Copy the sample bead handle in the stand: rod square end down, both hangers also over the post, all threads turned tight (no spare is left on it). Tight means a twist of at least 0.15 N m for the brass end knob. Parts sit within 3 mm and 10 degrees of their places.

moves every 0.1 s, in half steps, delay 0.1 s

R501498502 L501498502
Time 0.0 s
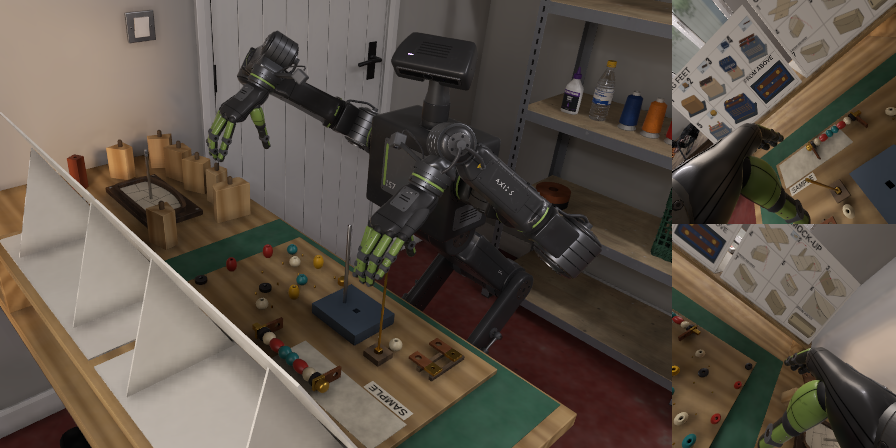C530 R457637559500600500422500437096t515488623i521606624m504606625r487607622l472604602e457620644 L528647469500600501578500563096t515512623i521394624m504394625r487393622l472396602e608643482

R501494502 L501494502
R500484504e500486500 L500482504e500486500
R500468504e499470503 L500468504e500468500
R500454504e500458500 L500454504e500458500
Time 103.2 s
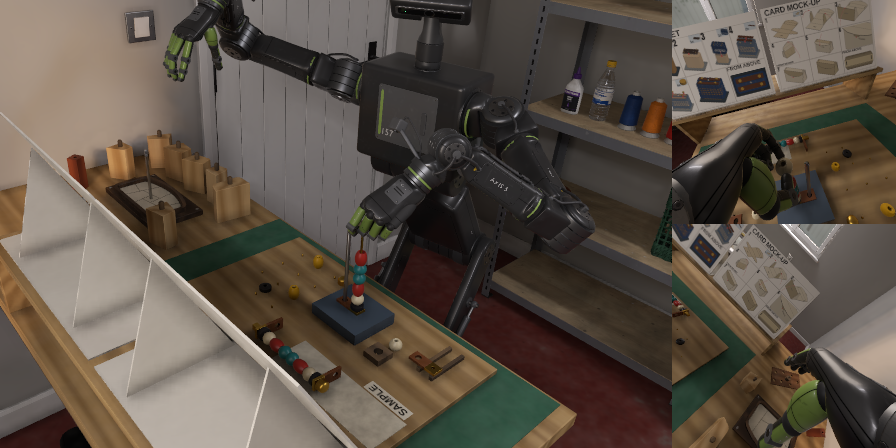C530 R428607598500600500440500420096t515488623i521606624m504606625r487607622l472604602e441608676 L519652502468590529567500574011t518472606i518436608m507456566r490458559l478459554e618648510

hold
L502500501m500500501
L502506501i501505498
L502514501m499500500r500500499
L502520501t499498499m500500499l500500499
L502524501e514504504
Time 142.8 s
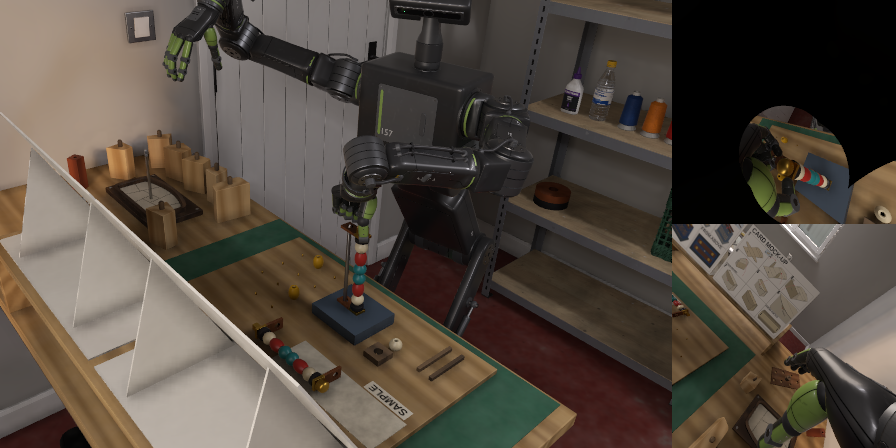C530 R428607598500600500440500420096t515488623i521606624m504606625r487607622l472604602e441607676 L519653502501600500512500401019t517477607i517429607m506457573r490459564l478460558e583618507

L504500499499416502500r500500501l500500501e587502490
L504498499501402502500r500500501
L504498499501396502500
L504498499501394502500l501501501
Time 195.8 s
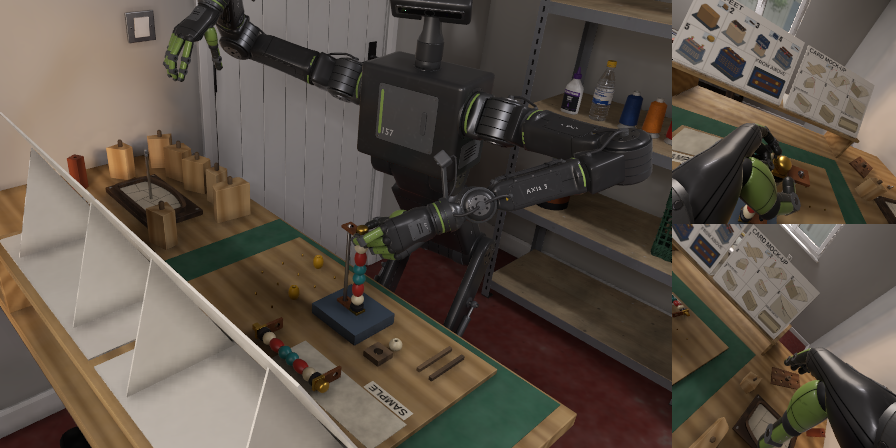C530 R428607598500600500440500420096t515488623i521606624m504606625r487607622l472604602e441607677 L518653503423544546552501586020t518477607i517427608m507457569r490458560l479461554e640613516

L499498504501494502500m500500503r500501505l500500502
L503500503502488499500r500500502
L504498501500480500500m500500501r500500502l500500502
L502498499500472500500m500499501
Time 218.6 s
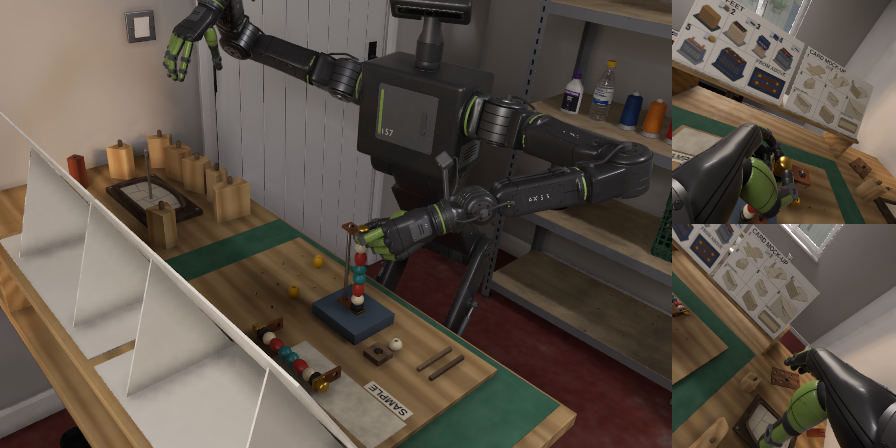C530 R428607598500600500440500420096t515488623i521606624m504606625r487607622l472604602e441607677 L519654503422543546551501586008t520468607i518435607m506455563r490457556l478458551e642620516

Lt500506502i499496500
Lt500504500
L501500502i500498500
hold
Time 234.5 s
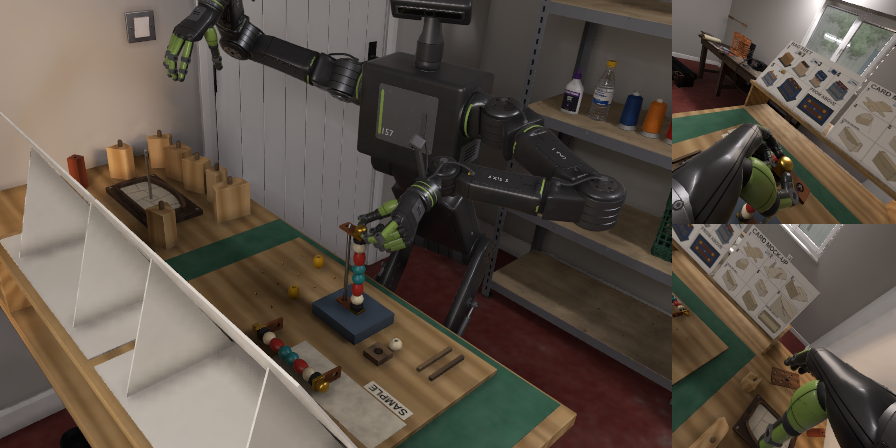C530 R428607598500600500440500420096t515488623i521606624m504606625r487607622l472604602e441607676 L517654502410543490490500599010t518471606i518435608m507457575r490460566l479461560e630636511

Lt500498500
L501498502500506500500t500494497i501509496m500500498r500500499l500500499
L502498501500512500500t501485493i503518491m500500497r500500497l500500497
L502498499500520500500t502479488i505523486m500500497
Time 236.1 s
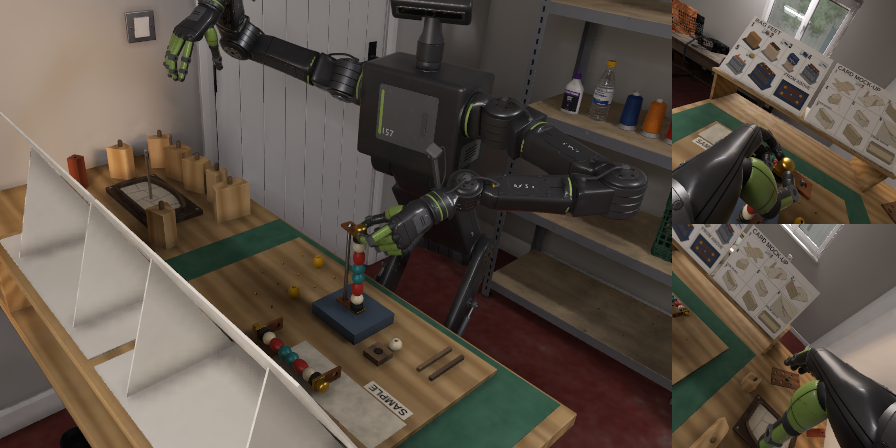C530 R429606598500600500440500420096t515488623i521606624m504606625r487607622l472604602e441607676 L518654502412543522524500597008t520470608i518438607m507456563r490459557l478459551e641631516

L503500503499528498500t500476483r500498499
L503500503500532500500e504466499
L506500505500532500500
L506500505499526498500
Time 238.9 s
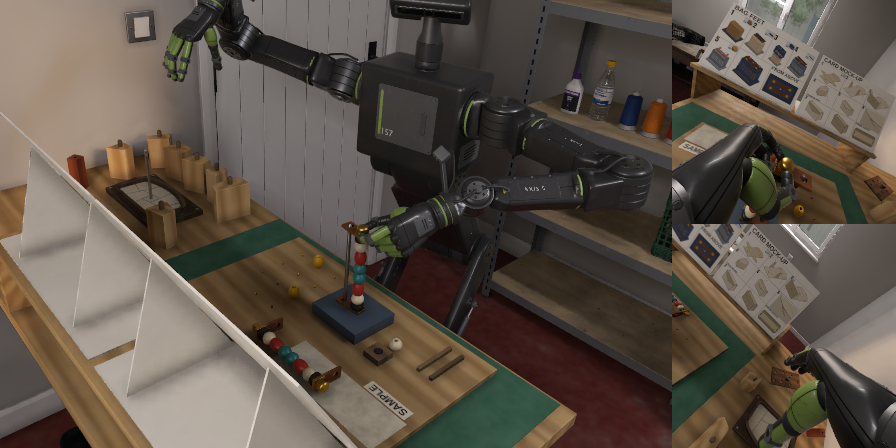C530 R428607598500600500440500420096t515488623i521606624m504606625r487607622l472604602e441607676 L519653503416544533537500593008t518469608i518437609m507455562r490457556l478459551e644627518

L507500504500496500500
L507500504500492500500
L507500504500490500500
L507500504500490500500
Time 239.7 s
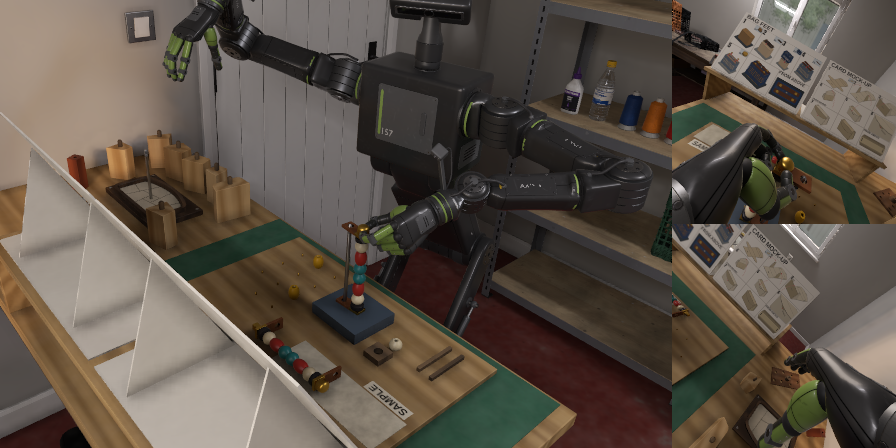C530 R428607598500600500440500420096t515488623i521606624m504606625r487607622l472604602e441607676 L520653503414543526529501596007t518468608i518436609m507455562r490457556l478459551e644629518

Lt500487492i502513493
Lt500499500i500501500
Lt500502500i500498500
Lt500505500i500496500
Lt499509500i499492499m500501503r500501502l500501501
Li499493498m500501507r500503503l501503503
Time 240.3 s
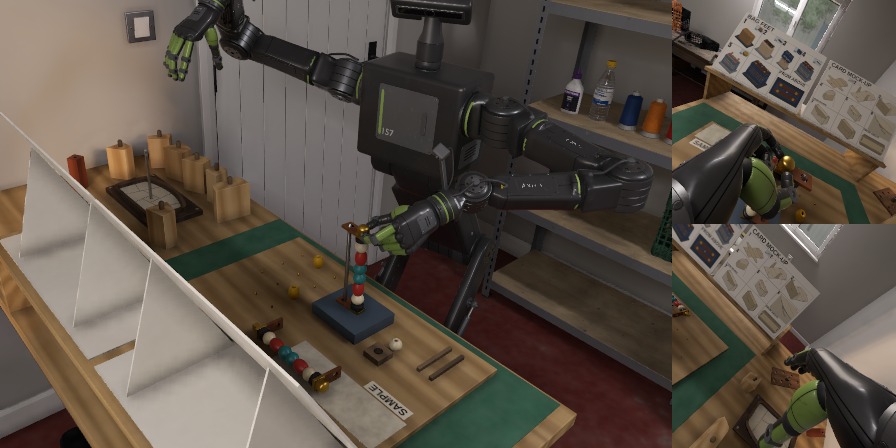C530 R429606598500600500440500420096t515488623i521606624m504606625r487607622l472604602e441607676 L520654503414543526529501596012t518472608i517433609m507455563r490457556l478459551e645629518

Lt499504499i499496498m500502507r500501505l501502505
Lt500501499i500499499m500500506r500501503
Lt500500499m500500505r500500502
Li500501500r500500502l500500502
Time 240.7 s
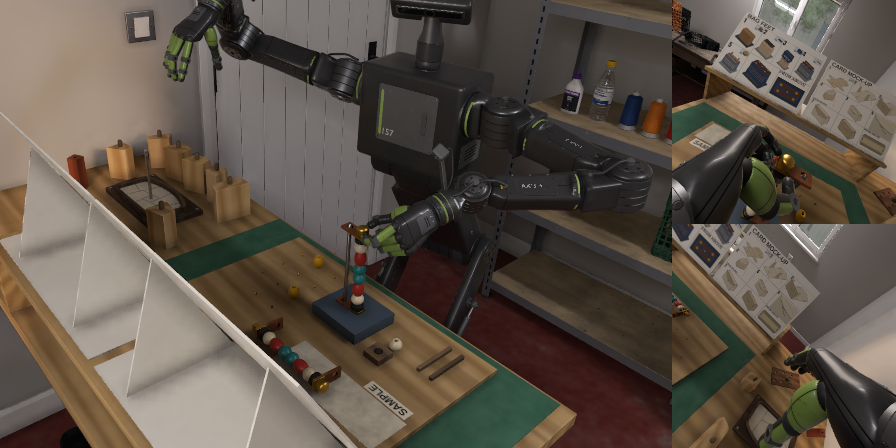C530 R428607598500600500440500420096t515488623i521606624m504606625r487607622l472604602e441607676 L520654503414544526529501596019t517477607i517428607m507457571r490459561l479461556e644629518

Lr500500502
Li500501500r500500502l500500502
Li500501500r500500502
Lr500500502l500500502
L512492499m500499501r500500502
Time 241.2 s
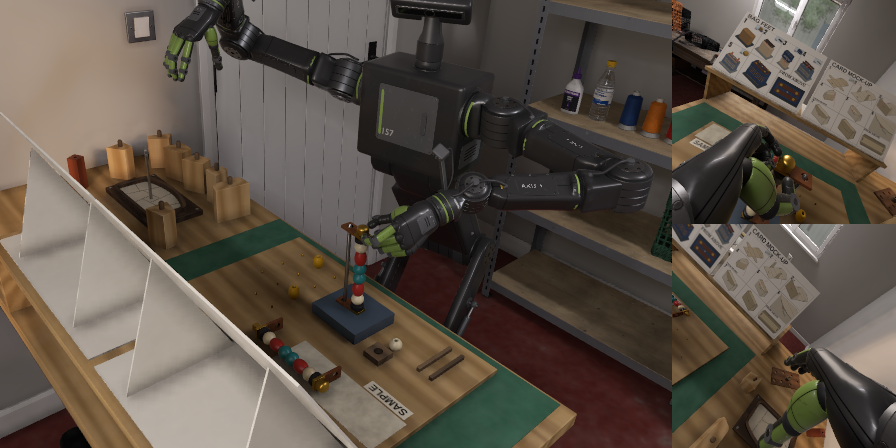C530 R429607598500600500440500420096t515488623i521606624m504606625r487607622l472604602e441607676 L520654503414544526529501596019t517477606i517429607m507457574r490459564l478461558e644629518

L527484494
L552472487r500501501
L572464481
L581458479502500499500
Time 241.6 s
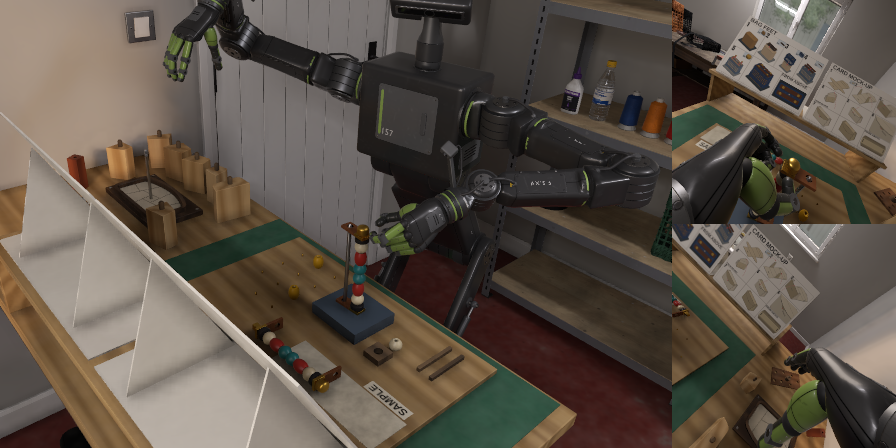C530 R428607598500600500440500420096t515488623i521606624m504606625r487607622l472604602e441607676 L526651501414544526529501596019t517477606i517429607m507456574r490459566l478461559e650627522

L579460479
L562468484500502500500
L541478490
L520488496
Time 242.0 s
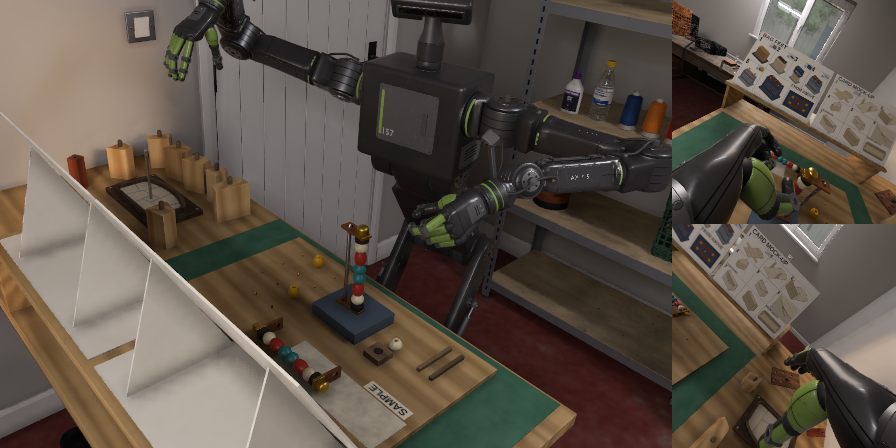C530 R429606598500600500440500420096t515488623i521606624m504606625r487607622l472604602e441607676 L542643496414543526529500596019t517477606i517429607m507456575r490460566l478461559e662625533

L506494498
hold
hold
hold
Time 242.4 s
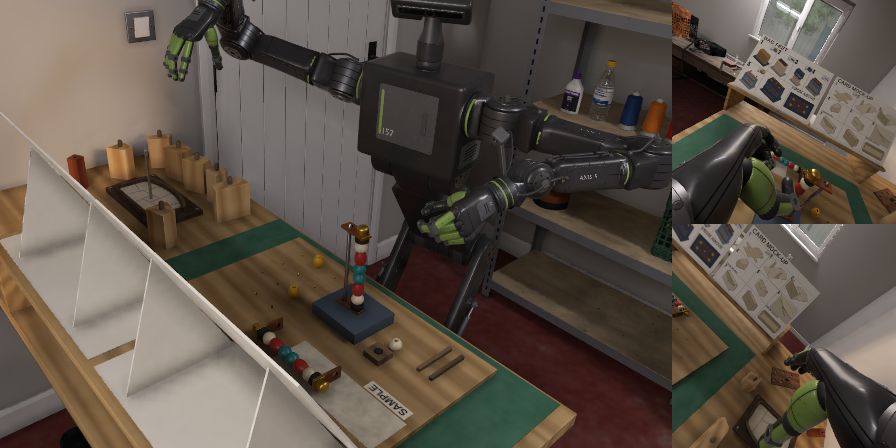C530 R429607598500600500440500420096t515488623i521606624m504606625r487607622l472604602e441607676 L544641496414543526529500596019t517477606i517429607m507456575r490460566l478461559e663625535

hold
hold
hold
hold
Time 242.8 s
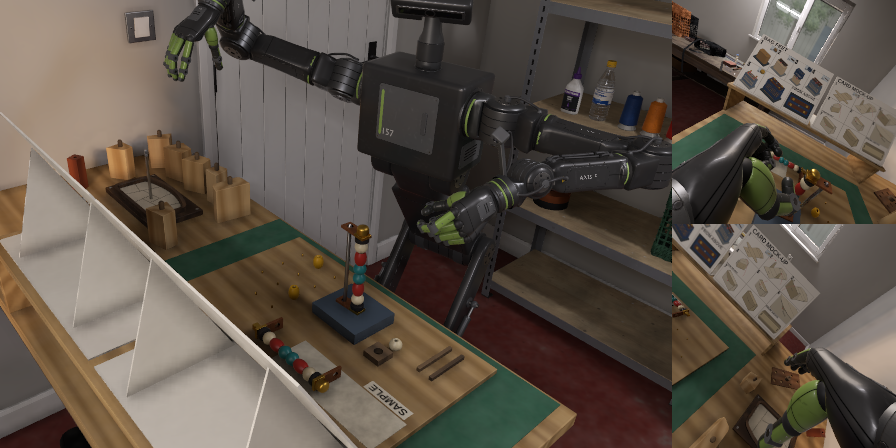C530 R429606598500600500440500420096t515488623i521606624m504606625r487607622l472604602e441607676 L544641496414543526529500596019t517477606i517429607m507456575r490460566l478461559e663625535

hold
hold
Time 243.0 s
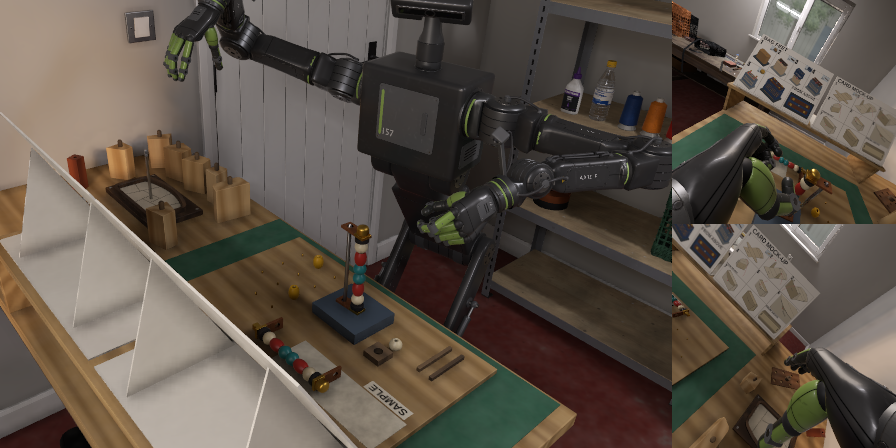C530 R429606598500600500440500420096t515488623i521606624m504606625r487607622l472604602e441607676 L544641496414543526529500596019t517477606i517429607m507456575r490460566l478461559e663625535

hold
hold
hold
L502498501
hold
hold
hold
L501498502
done
